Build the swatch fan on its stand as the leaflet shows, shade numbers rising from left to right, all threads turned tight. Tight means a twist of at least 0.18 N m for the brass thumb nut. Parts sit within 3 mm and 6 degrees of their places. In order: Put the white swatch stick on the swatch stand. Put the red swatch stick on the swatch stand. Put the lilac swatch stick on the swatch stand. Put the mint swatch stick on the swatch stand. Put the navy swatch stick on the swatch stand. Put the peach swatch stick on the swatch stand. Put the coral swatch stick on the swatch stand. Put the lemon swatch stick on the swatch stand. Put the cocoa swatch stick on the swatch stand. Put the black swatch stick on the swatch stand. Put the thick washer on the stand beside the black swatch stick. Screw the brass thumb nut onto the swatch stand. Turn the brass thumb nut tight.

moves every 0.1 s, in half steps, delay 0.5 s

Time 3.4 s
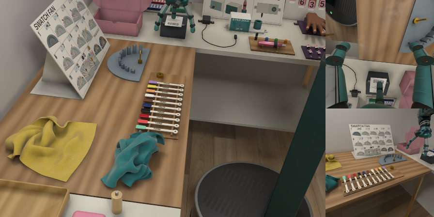C537 R527656606500600500413500549148t500416653i573542653m427542653e558574574

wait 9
R499500498500498500500
R497506490500490500500t500506500i495497500m505497500
R492512481500480500500t500512500i490494500m510494500
R487518470500468500500t500511500i490494500m510494500
R484524459500460500500t500509500i491495500m509495500
R483528449500450500500t500506500i491495500m509495500
R481530443500444500500t500505500i491495500m509495500
R482528439499444498500t500505500i491495500m509495500
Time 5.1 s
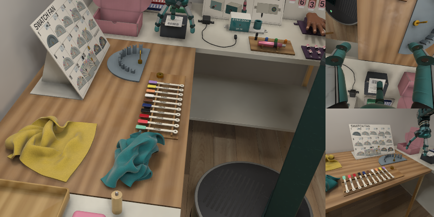C537 R526658604500600500410500543139t500422653i567539653m433539653e557576572

R482526432499444498500t500507500i491495500m509495500
R484522425498442501500t500508500i490494500m510494500
R488518418498444501500t500508500i490494500m510494500
R493512412500446500500t500508500i490494500m510494500
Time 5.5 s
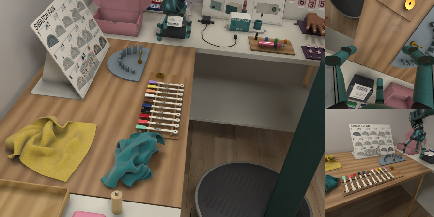C537 R522663593500600499400500508114t500433653i556532653m444532653e557583561

R495508407501446502500t500508500i490494500m510494500
R498504402501448502500t500508500i489494500m511494500
R500502400499450502500t500509500i489494500m511494500
R498502401498450501500t500512500i489493500m511494500
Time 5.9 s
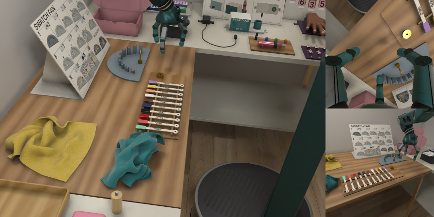C537 R519668577501600499406501465090t500442653i544526653m456526653e560592547

R498502402498448501500t500512500i489493500m511493500
R497502407499446502500t500513499i488493499m511493499
R499504413499446502500t500513499i494497499m506497499
R498504417497448503500t500513500i495497500m505497500
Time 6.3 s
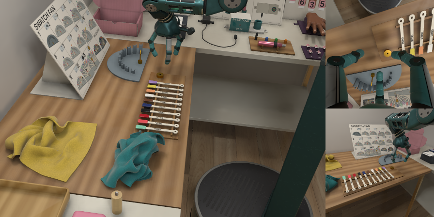C537 R518669556501600499427500431064t500452653i532518653m468518653e569600534

R498506423497452503500t500512500i498499500
R498504438497458503500t500502499i494497498m506497498
R498504452499466502500t500511495i483490491m517490491
R499502467499478502500t500502499i498499499m502499499
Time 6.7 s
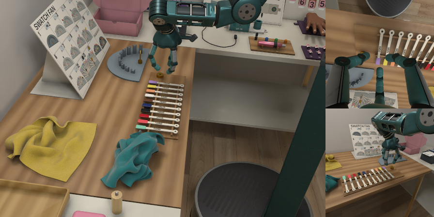C537 R518670538500600499456499410037t500466653i520512653m480512653e575603526

R500502479498488501500t500509497i493496496m508496496
R499500490498494501500t500512495i489493493m512493493
Rt500496502i506504503m494504503
Rt500493504i510506505m489506505
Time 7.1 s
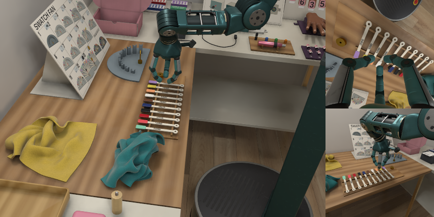C537 R518671522499600498489498401022t500477652i515509651m485509652e580605521

Rt500492505i510506505
hold
hold
hold
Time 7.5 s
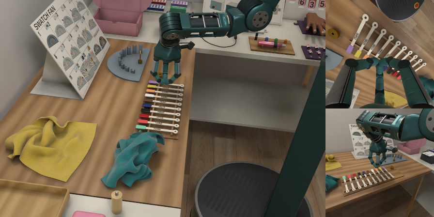C537 R517671518498600497498497400001t500488648i507504648m493504648e581606519

R500502500
Re500490500
Re498478499
Re498472499
R500500500e498476499
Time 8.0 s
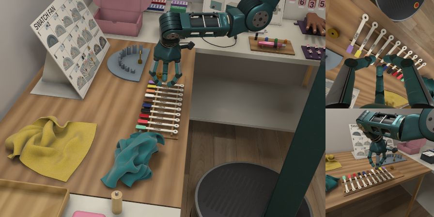C537 R517671518498600497498497400022t500480653i517510652m483510652e581606519

R500498500e498484501
hold
hold
hold
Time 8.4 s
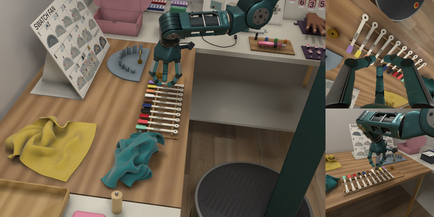C537 R517671518498600497498497400022t500480653i517510652m483510652e581603519

hold
R501500502
R502500501 B501500502
R506500500 B503500504
R508500500 B505500506
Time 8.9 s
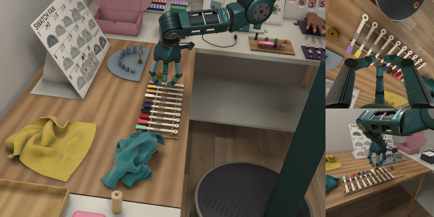C537 R517671518498600497498497400022t500480653i517510652m483510652e581600519

R511500501500502500500 B506500508
R513502502 B507500511
R515500502500502500500 B508500512
R516500504500504500500 B510500514
R520500507500506500500 B511500516
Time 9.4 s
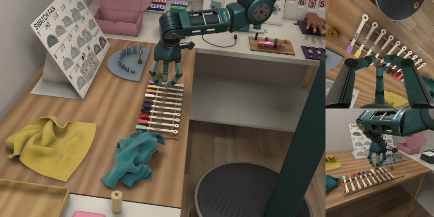C537 R518671518498600497498497400022t500480653i517510652m483510652e581600519

R521500509500506500500 B512500517
R523500511500506500500 B513500518
R525500513500506500500 B514500519
R527500513500506500500 B515500521
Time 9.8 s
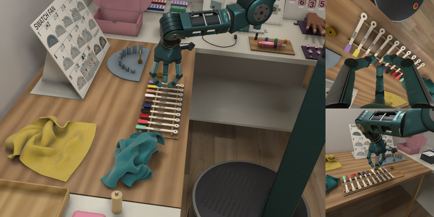C537 R518671517498600497500497400022t500480653i517510652m483510652e581601520

R527500513500508500500 B515500522
R527500516500508498500 B516500523
R529500516500508498500 B516500523
R531502516500508500500 B517500523
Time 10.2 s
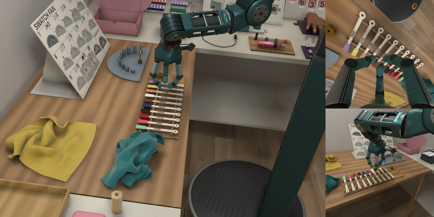C537 R518671516498600497501497400022t500480653i517510652m483510652e581602522

R530502518500510500500 B517500524
R530500519500510500500 B517500524
R528500518500508500500 B516500523
R527500518500508500500 B516500523
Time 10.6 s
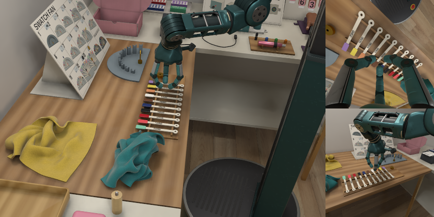C537 R518671515498600497502497400022t500480653i517510652m483510652e580604524

R529500519500510500500 B516500522
R527500519500510500500 B515500522
R524500520500508500500 B514500520
R524500518500508498500 B514500519
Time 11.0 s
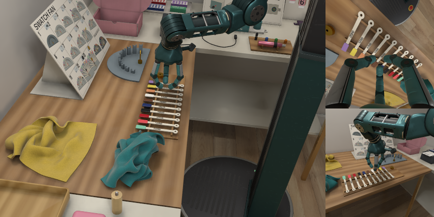C537 R518671515498600497502497400022t500480653i517510652m483510652e579605528

R522500516500508500500 B513500518
R520500517502508500500 B511500516
R517500515502506500500 B510500514
R515500515500506500500 B509500512
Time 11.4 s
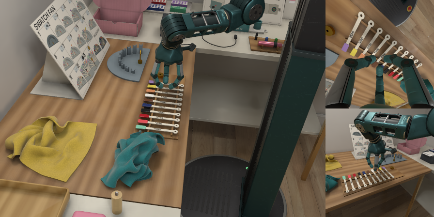C537 R518671515498600496502496400022t500480653i517510652m483510652e578605532

R513500513500506500500 B508500511
R511500511500506500500 B507500509
R509500509 B505500507
R505500508500502500500 B503500504
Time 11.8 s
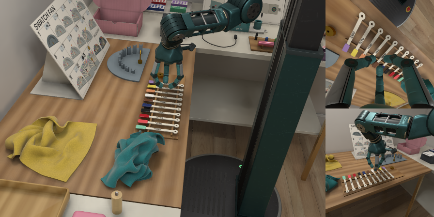C537 R518671516498600497501497400022t500480653i517510652m483510652e576605534

R503498506500504500500 B502500502
R501498506
R500500504
R500500504
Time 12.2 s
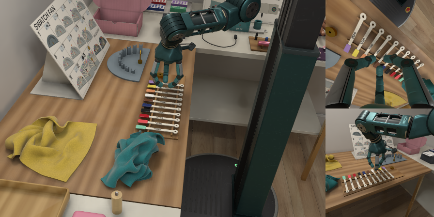C537 R518671517498600497500497400022t500480653i517510652m483510652e576605535

R500500502
hold
hold
R502510498502504498500
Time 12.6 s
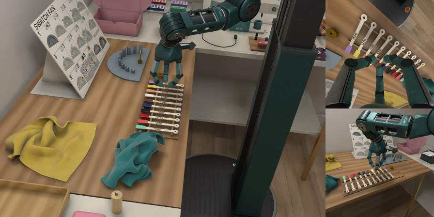C537 R518671518498600497499497400022t500480653i517510652m483510652e576605535

R506522497504508498500
R511534493504510498500
R513540491502512498500
R509532493502510498500
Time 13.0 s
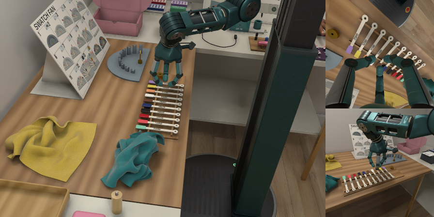C537 R518671518498600497499497400022t500480653i517510652m483510652e576605535

R505520494500506498500
R502510496500504500500
hold
hold
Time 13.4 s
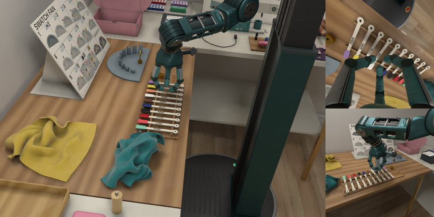C537 R520676517499600500492500400022t500480653i517510652m483510652e574605535

hold
hold
hold
hold
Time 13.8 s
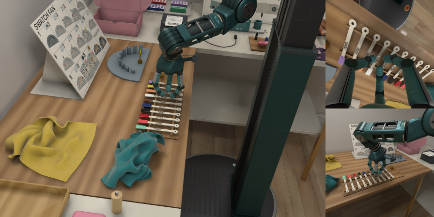C537 R521680516500600500488500401022t500480653i517510652m483510652e572605533

R500514500
R500528500
R500528500
R500522500498498500500
R500512500
R500504500500500500500
hold
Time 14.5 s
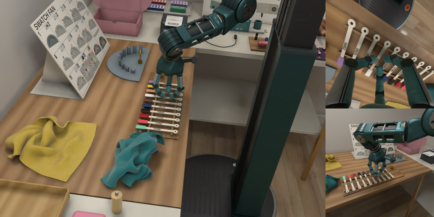C537 R521683516500600500488500401022t500480653i517510652m483510652e572605533

hold
Rt500506500i496498500m504498501
hold
Ri495497500m504497500
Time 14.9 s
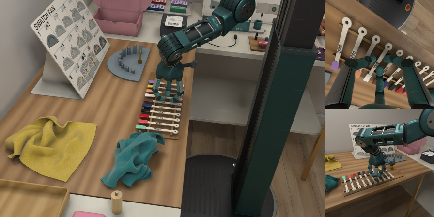C537 R521686516500600500488500401022t500480653i517510652m483510652e571605533

Rt500503498i497498498m503498498
Rt500505497i495497497m506497496
Rm505497497
Rt500506498i496497498
Ri495497498m504497498
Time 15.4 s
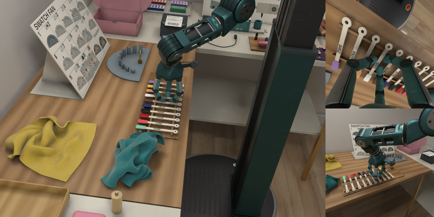C537 R521686516500600500488500401016t500485653i514508653m485508653e571605533

hold
hold
R500484500
R500470502500502500500
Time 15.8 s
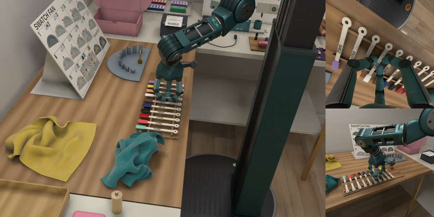C537 R521686516500600500488500401012t500485652i512507652m488507651e571605533

R495464510500516504500
R490468517497532508500
R488478523495546510500
R485490529495554512500
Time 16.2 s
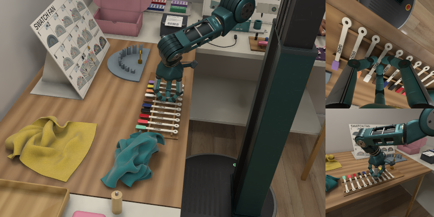C537 R521686516500600500488500401011t500485653i511507651m488507651e571605533

R483500529495558514500
R483504527493560511500
R484506525491558509500
R484506525491558509500
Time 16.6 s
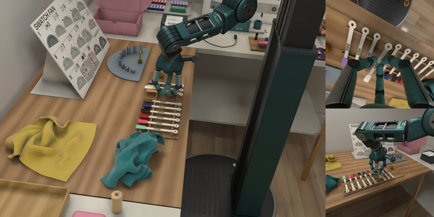C537 R520679518497600499477498403011t500485653i511507651m488507651e573605534

R484504525491558507500
R486504525489558505500
R486504523489560505500
R486502521489560505500
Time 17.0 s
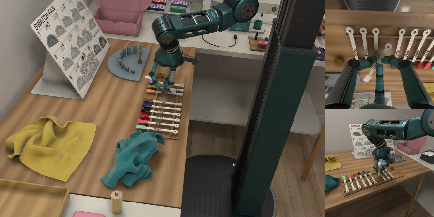C537 R516679524487599498438490422011t500485653i511507651m488507651e573605533

R486500521488558503500
R486500521488558501500
R484500521488558501500
R486500521488558499500
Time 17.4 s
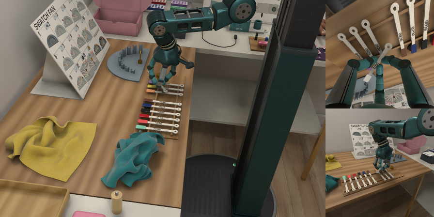C537 R512680530480598498412481457011t500485653i511507651m488507651e572605532

R486500521486560497500
R486498521486560497500
R484496521488558497500
R484496523488558495500i497497498
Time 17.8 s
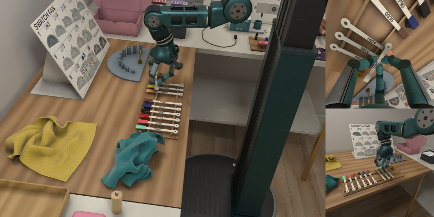C537 R509680535477597499403478507011t500485653i511507651m488507651e569605532

R486496523488558495500i497497498m503497498
R488496521488560495500i497497498m503497498
R486496521490560495500i497497499m503497499
R486494521490558495500i497497499m503497499
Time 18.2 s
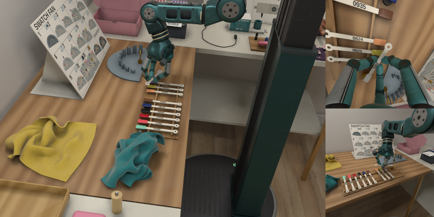C537 R506680539479598499413481546011t500485653i511507651m488507651e566605533

R486494521490558495500i497497498m503497499
R486494521492560495500i497497498m503497498
R486494521492560495500i497497498m503497498
R486494521492560495500i497497498m503497498
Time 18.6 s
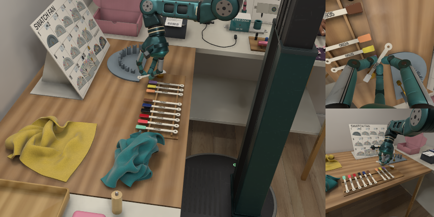C537 R502679544483599500447491584011t500485653i511506651m488507651e562605536

R486494521494560495500i497497498m502497498
R486494521494560495500i498497498m502497498
R486494521494560495500i498497499m502497499
R486494521496560496500i498497499m502497499
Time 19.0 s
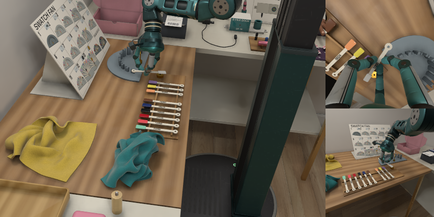C537 R500678548487599500483498599011t500485653i511506652m488507652e562605537

R486494521496560498500i498497499m502497499
R488494521496560498500i497497498m503496498
R488494521496560498500i497497498m503496498
R486494521498560496500i497497498m503496498
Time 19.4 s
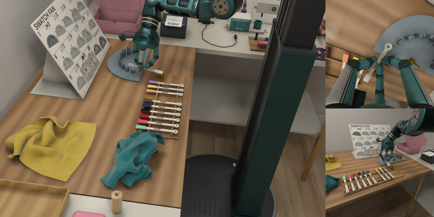C537 R497677553491600500529503596011t500485653i511507651m488507651e562605537

R486494521498560496500i498497498m502497498
R486494521498560498500i498497498m502497498
R486494521498560498500i498497499m502497499
R486494521500560498500i498497499m502497499
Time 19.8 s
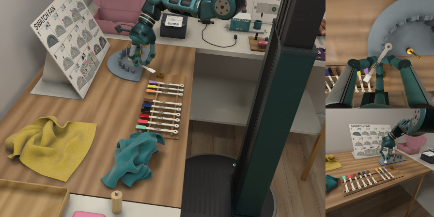C537 R493675558494600499572505569011t500485653i512507652m488507652e565605536

R486494521500558498500i498497499m502497499
R488494517498554498500i497497498m503496498
R488494515500546498500i497497498m503496498
R491496511500538498500i497497499m502496499
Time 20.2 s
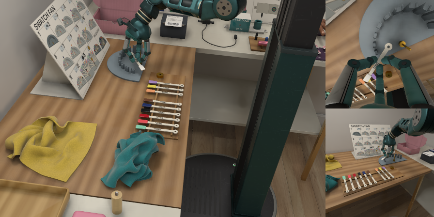C537 R491674562497600500594503535011t500485653i512507651m488507651e565605535

R495498508500526498500i496498498m504498498
R497498506500516500500
hold
R500500500
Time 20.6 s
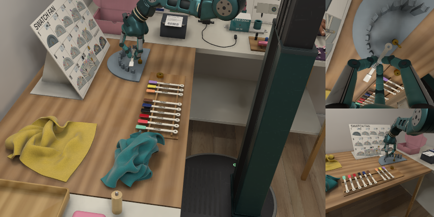C537 R488673567499600500600501493011t500485653i512507652m488507652e564605535

hold
R500500500500500498500
hold
hold
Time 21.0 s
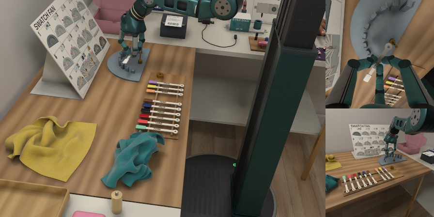C537 R486672569499600500596500472011t500485653i511507651m489507651e563605536

hold
R516502500
R528502501
R524504500
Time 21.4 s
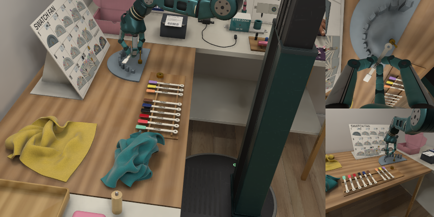C537 R486672569500600500596500471011t500485653i511506651m489507651e562605536

R516504502
R508504503
R502504500
R498506500
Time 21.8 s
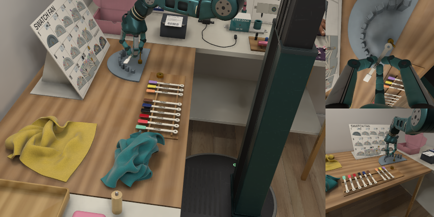C537 R489672569500600500596500471011t500485653i511506651m489507651e564605535

R498508500
R500508500
R500508500
R500504500
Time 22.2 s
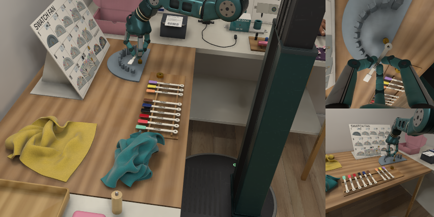C537 R492673569500600500596500471011t500485653i511506651m489507651e567605534

hold
hold
hold
hold
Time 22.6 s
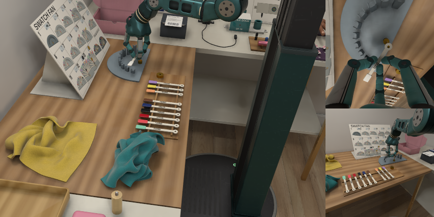C537 R491675569500600500596500471011t500485653i511506651m489507651e566605534

R500512500
R500524500
R500530500
R500530500
R500528500500502500500
R500526500
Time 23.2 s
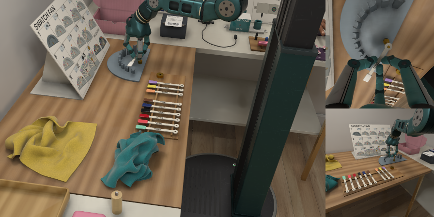C537 R491675569500600500596500471011t500485653i511506651m489507651e566605534

R500518500
R500508500
R500502500
hold
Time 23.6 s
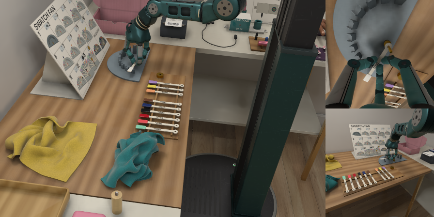C537 R491682569500600500596500471011t500485653i511506651m489507651e565605535

hold
Rt500505498i497498499m503498499
Rt500501499i501500500m499500500
Rt500497499i504503501m496502501
